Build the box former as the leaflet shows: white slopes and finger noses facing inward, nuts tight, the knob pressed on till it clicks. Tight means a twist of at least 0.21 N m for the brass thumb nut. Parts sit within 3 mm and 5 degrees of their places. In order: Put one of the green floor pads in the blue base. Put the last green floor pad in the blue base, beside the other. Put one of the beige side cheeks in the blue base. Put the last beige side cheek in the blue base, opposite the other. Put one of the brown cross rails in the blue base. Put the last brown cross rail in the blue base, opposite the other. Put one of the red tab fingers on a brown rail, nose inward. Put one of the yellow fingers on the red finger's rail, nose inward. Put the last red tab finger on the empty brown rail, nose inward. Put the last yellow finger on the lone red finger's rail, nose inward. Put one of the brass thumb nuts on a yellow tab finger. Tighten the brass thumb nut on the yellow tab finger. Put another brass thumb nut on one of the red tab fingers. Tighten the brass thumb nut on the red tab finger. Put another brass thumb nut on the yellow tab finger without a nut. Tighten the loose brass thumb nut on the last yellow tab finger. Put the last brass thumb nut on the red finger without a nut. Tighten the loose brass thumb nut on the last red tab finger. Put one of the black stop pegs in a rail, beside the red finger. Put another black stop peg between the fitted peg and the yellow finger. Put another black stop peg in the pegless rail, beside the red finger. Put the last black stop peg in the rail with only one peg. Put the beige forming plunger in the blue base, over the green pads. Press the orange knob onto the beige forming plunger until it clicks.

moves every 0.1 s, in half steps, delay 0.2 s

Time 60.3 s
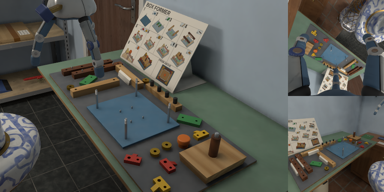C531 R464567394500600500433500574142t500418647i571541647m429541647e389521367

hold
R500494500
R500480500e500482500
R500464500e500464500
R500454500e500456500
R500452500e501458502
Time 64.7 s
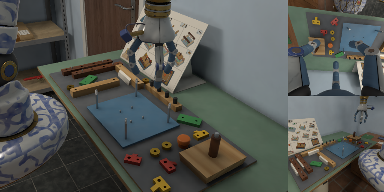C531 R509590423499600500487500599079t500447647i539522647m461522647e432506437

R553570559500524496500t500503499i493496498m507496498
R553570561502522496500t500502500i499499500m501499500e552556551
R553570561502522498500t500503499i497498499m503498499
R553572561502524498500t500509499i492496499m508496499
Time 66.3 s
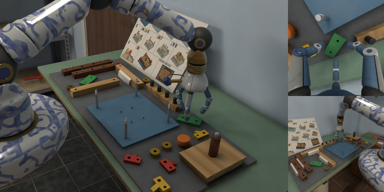C531 R542643462500600500538500592065t500459647i535520646m465520646e466550465

hold
hold
R502514502
R504526504498498500500
R504532502
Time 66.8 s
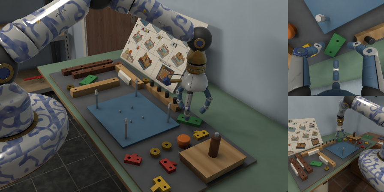C531 R542643462500600500538500592065t500459647i535520646m465520646e466549465

R502528500
R500518498
hold
hold
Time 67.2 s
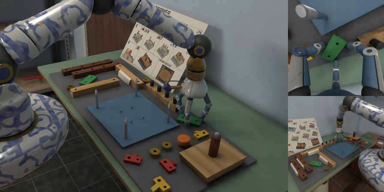C531 R542650462500600499537501593065t500459647i535520646m465520646e468553465

hold
Rt500510500i495497500m505497500
hold
Rm505497500
Rt500507499i496497500m504497500
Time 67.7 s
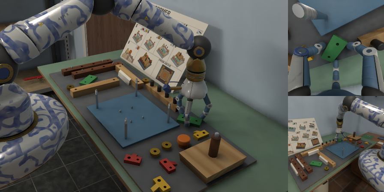C531 R542650462500600500537500593059t500464647i533519646m467519646e468554465

Rt500511498i495496500m505496500
Rt500513497i495495500m505495500
Rt500514495i495494499m505493499
Rt500515495i495491499m505491499
Ri495490498m505490498
hold
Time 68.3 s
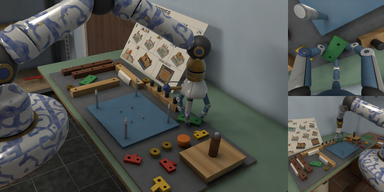C531 R542650462500600500537500593053t500468647i530519647m470519648e468553465

hold
R500482500
R498460500500498500500
R492436499500496500500e478466502
R484418499500492500500e470454501
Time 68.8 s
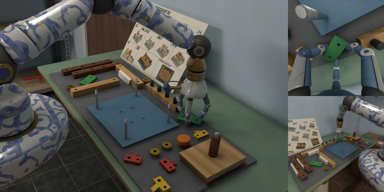C531 R542647462500600500537500593052t500468647i530519648m470519648e467551465

R472412500500484500500e460440497
R456418496500474500500e452434494
R438444495500464502500
R422472495498454502500
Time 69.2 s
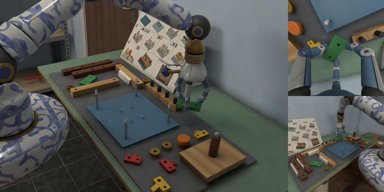C531 R539632462501600500531500595052t500468647i530519648m470519648e462542465

R414490495498450502500
R414498495498448502500
R414506495498448502500e443452485
R414512495498448502500e447458483
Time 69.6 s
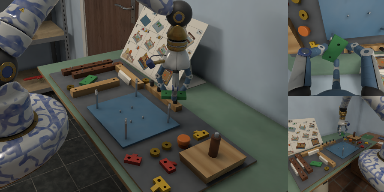C531 R524624461502600500500500600052t500468647i530519648m470519648e449528463

R422532495496452502500
R430552494496458502500
R444564497498468502500
R458566496500476500500
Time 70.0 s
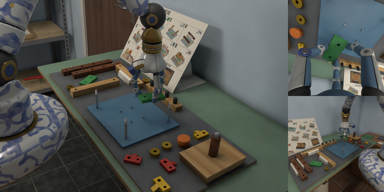C531 R504629459502600499459501591052t500468647i530519648m470519648e437518458

R474554498500484500500
R488538499500492500500e513514511
R496520500
R498506500
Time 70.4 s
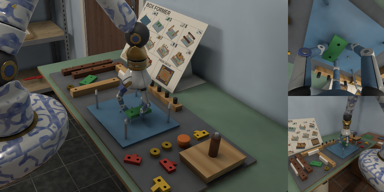C531 R496642458502600499445502584052t500468647i530519648m470519648e440520459

hold
hold
hold
hold
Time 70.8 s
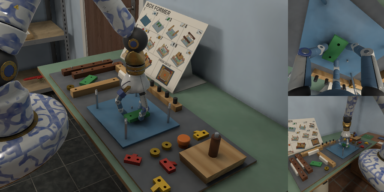C531 R496644458502600499445502583052t500468647i530519648m470519648e440520460

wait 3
R502500496504500502500
R503502492506500505500
R503504492504500504500
R500506498
R500506500
